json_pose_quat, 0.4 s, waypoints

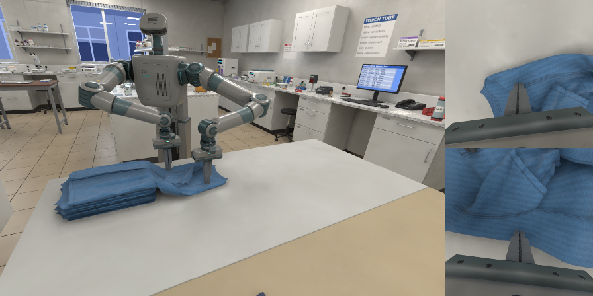R 422 191 17, 4 3 -100, 58 -81 0, 3. L 499 416 19, -1 -1 -100, 58 -81 0, 2. Base. Camera 1359 625 555, -91 -15 -38, -18 98 4
{"right": {"position": [0.422, 0.191, 0.017], "rotation": [0.007, -0.952, -0.305, -0.025], "gripper": 0.003}, "left": {"position": [0.499, 0.416, 0.019], "rotation": [0.004, 0.952, 0.304, -0.008], "gripper": 0.002}, "base": [0.000, 0.000, 0.000]}

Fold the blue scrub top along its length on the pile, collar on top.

{"right": {"position": [0.422, 0.191, 0.013], "rotation": [0.008, -0.952, -0.304, -0.026], "gripper": 0.006}, "left": {"position": [0.499, 0.416, 0.016], "rotation": [0.005, 0.952, 0.304, -0.008], "gripper": 0.006}}
